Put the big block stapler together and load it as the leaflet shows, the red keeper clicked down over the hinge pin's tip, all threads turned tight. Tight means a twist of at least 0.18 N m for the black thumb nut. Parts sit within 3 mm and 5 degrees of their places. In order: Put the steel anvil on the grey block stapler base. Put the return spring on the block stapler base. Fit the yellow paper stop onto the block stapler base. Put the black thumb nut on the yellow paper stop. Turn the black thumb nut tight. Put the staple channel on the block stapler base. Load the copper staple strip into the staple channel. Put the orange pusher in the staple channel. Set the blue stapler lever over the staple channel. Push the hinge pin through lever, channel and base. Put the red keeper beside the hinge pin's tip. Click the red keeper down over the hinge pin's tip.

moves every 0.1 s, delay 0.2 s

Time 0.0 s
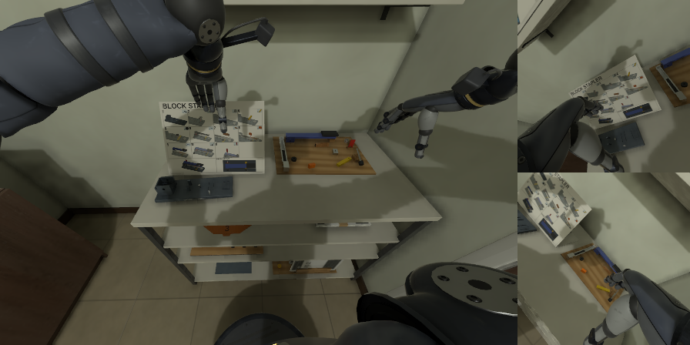C543 R587561345500600500469500595096t515488623i521606624m504606625r487607622l472604602e626521249 L474549354500600500531500405096t515512623i521394624m504394625r487393622l472396602e414521289 E482544

hold
Re503507502
Re508520506
Re510528510
Re510531511
Re508529512
Re506526512
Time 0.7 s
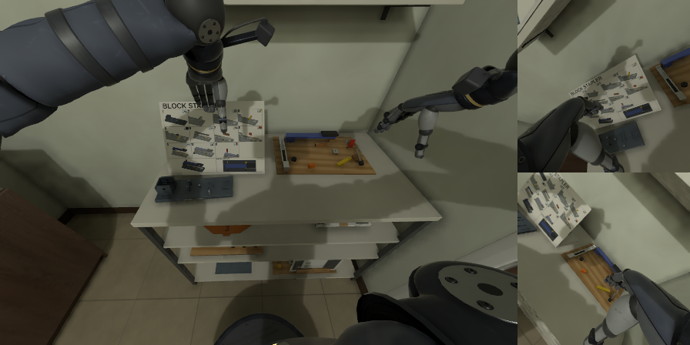C543 R588561345500600500469500595096t515488623i521606624m504606625r487607622l472604602e629528251 L474549354500600500531500405096t515512623i521394624m504394625r487393622l472396602e414521289 E482544

Re504523512
Re503522511
Re502520511
Re501518512
Re501517510
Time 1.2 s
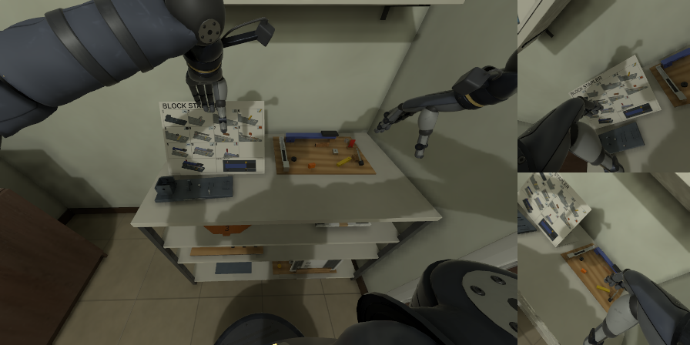C543 R587561345500600500469500595096t515488623i521606624m504606625r487607622l472604602e632542257 L474549354500600500531500405096t515512623i521394624m504394625r487393622l472396602e414521289 E482544

Re500513509
hold
hold
hold
R488501497
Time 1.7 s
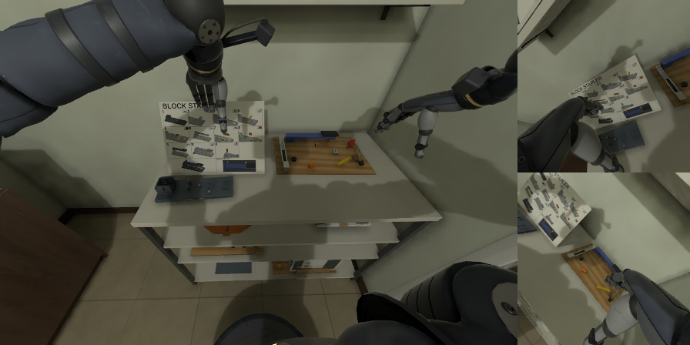C543 R587561345500600500469500595096t515488623i521606624m504606625r487607622l472604602e632550262 L474549354500600500531500405096t515512623i521394624m504394625r487393622l472396602e414521289 E482544

R475504495500501500500
R463506493500502500500e498503516
R455507492500503500500
R450508491500503500500
R447508490500503500500
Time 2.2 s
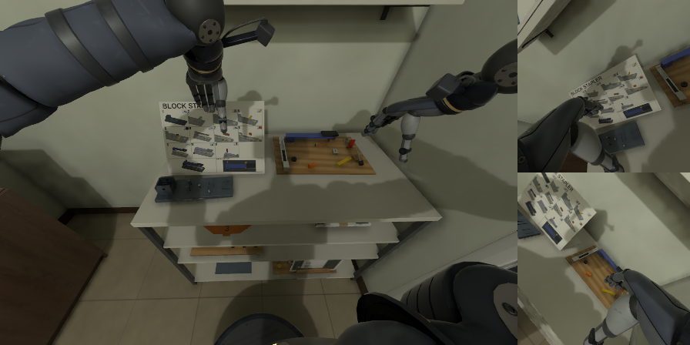C543 R576563343500600500471500596096t515488623i521606624m504606625r487607622l472604602e632550265 L474549354500600500531500405096t515512623i521394624m504394625r487393622l472396602e414521289 E482544

R447508489500502500500
R447508490500502500500
R447509490500503500500
R447509490500503500500e466501557
R447508490499503501500e460499556
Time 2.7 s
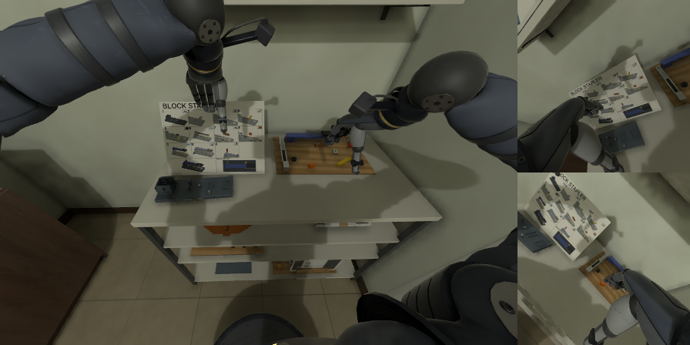C543 R548567338500600500476500597096t515488623i521606624m504606625r487607622l472604602e625551287 L474549354500600500531500405096t515512623i521394624m504394625r487393622l472396602e414521289 E482544

R447508490e453500554
R446509490500502500500e449495550
R446509490500503500500e448480541
R447508489500503500500e448472533
R448507489500503500500e448468526
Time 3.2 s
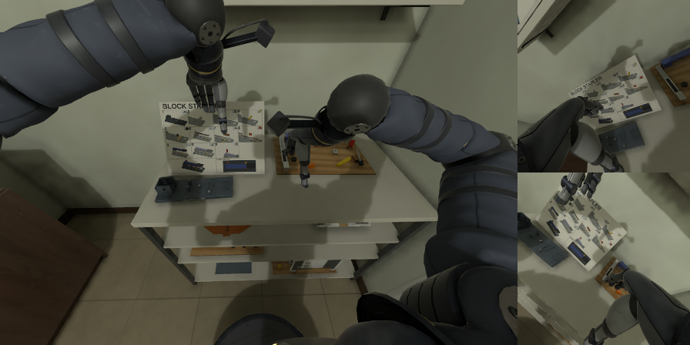C543 R519573332500600500481500598096t515488623i521606624m504606625r487607622l472604602e603551316 L474550354500600500531500405096t515512623i521394624m504394625r487393622l472396602e414521289 E482544

R451507490e450464517
R457507492500502500500e454469511
R467505494500502501500e464483508
R476504495e473488504
R488502497
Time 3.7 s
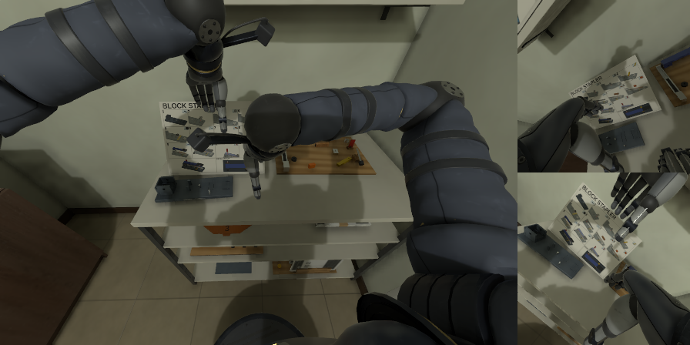C543 R494576328501600500485500599096t515488623i521606624m504606625r487607622l472604602e576534329 L474549354500600500531500405096t515512623i521394624m504394625r487393622l472396602e415521289 E482544

R497500499500500500500
hold
hold
hold
R500496500e500496500 L500496500e500497500
R500490500e500490500 L500490499e500490500
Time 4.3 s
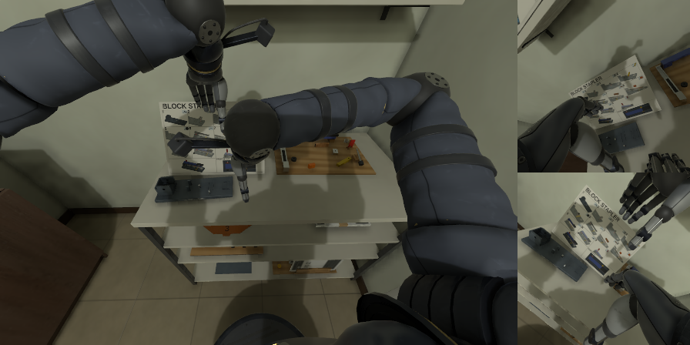C543 R489577327500600500486500599096t515488623i521606624m504606625r487607622l472604602e568531330 L474550354500600500531500405096t515512623i521394624m504394625r487393622l472396602e414521289 E482544

R500483499e500483500 L500483499e500483500
R500478499e500478500 L500477499e500479499
R500473499e500476499 L500472500e501476499
R500474500e500477499 L500474500e501476499
R500477500e500478500 L500477500e500478500
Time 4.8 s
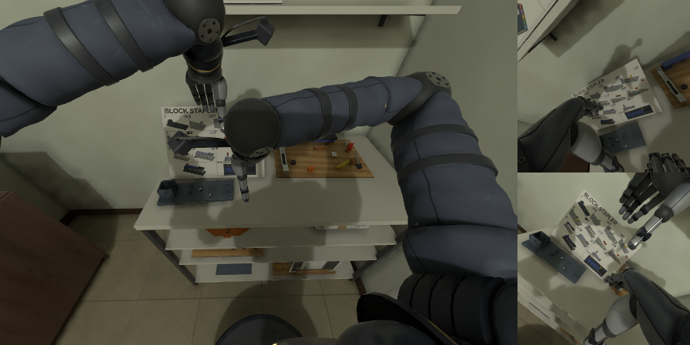C543 R489577327500600500486500599096t515488623i521606624m504606625r487607622l472604602e568529330 L474549354500600500531500405096t515512623i521394624m504394625r487393622l472396602e415520288 E482544

R500479500e500479500 L500480500e500479500
R500480500e500479500 L500480500e500480500
R500480500e500480500 L500480500e500480500
R500480500e500480500 L500480500e500480500
R500480500e500480500 L500480499e500480500
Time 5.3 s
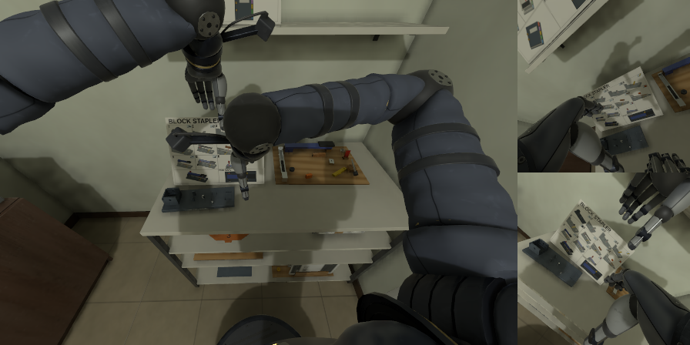C543 R489575327500600500486500599096t515488623i521606624m504606625r487607622l472604602e568529330 L474548354500600500531500405096t515512623i521394624m504394625r487393622l472396602e415519288 E482544

R500480500e500480500 L500480499e500480500
R500481500e500480500 L500480500e500480500
R500481500e500481500 L500481500e500481500
R500484499e499483501 L500485500e499483501
R500491499e499487501 L500491500e498488501
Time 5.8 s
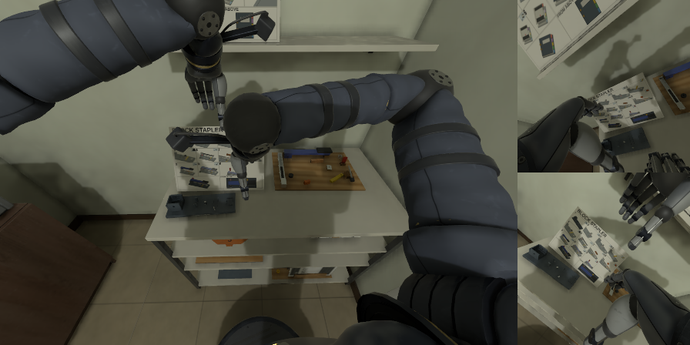C543 R489576327500600500486500599096t515488623i521606624m504606625r487607622l472604602e568530330 L474548354500600500531500405096t515512623i521394624m504394625r487393622l472396602e415520288 E482544

hold
hold
hold
hold
R500499500
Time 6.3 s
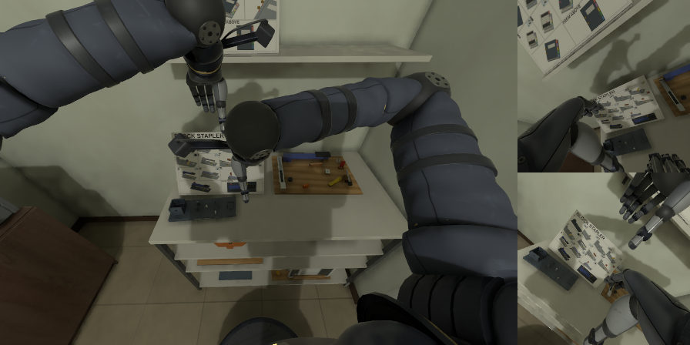C543 R489578327500600500486500599096t515488623i521606624m504606625r487607622l472604602e568531330 L474550354500600500531500405096t515512623i521394624m504394625r487393622l472396602e414522289 E482544

B500500498
R500499500 B500500490
B500500477
B500500463
R503500500 L503500500 B500500452
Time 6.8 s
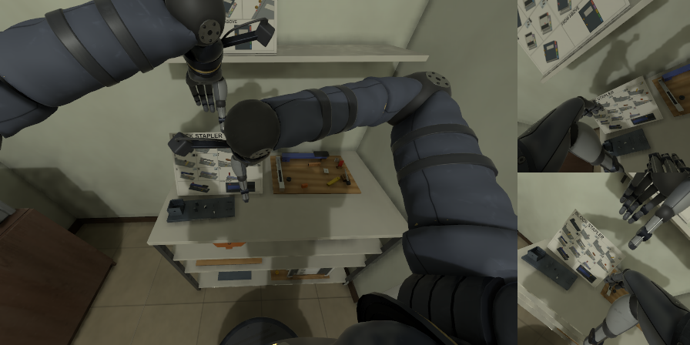C543 R489577327500600500486500599096t515488623i521606624m504606625r487607622l472604602e569531330 L474549354500600500531500405096t515512623i521394624m504394625r487393622l472396602e415521289 E482544

L504500500 B500500442
R502500500 B500500434
B500500428
R501499499500501500500 B500500425
B500500423
